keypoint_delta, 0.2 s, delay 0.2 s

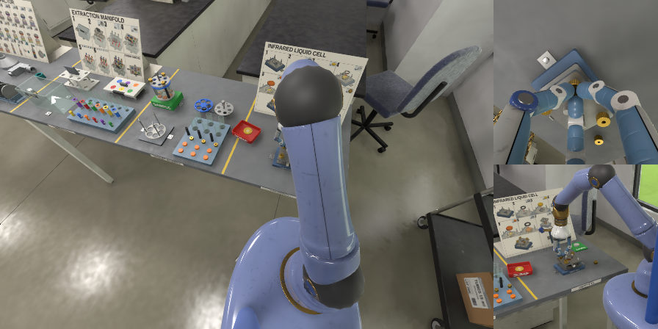R 157 627 491, -1 100 0, 100 1 7, 5, tips 0 -11 147, 9 4 147, -9 5 147. Base. Camera 703, 0 85 53, 100 0 0

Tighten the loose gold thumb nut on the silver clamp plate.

R499505499508501526496500477t500497502i500502500m499497500 B500500500
